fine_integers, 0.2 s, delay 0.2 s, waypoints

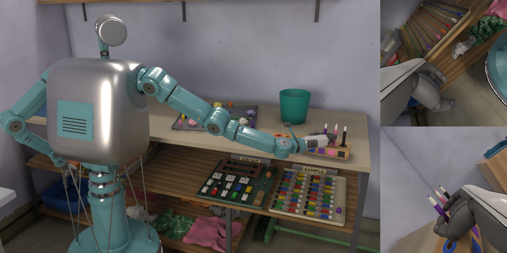R 337 -906 843, 96 -26 -8, -25 -96 14, 6, tips 18 32 107, 18 62 108, 6 43 72. L 111 323 479, -26 0 -97, -97 0 26, 46, tips 15 -16 124, 21 -77 125, 4 -77 125. Base. Camera -1123 -945 1456, 84 38 -38, 40 -92 -4
33676,-90573,84275,21272,-1389,19209,567,1787,3195,10663,1795,6200,10771,631,4323,7228,11061,32284,47850,20783,-20869,-2689,4636,1512,-1605,12427,2106,-7740,12538,429,-7741,12503,0,0,0

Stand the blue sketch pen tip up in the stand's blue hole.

31822,-88439,85372,21262,-1456,19290,1072,1783,2801,10664,1794,6507,10773,629,4360,7304,11038,32308,47879,20788,-20875,-2687,4570,1530,-1624,12439,2108,-7828,12547,423,-7809,12512,-2,-63,1
